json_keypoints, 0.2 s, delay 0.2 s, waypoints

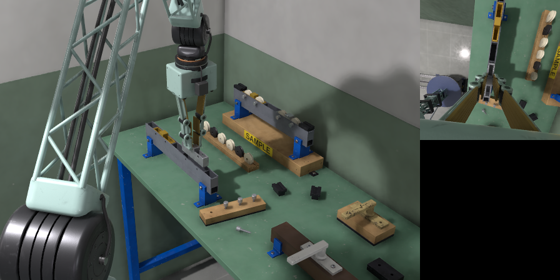R 698 381 174, 0 0 -100, 98 -22 0, 19. Base. Camera -284 -630 991, 62 60 -50, 69 -72 0
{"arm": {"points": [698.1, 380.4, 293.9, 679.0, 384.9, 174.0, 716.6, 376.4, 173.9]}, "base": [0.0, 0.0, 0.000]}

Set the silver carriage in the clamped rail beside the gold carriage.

{"arm": {"points": [697.8, 380.1, 287.4, 681.9, 384.2, 167.4, 713.5, 376.8, 167.4]}, "base": [-0.1, 0.1, 0.000]}
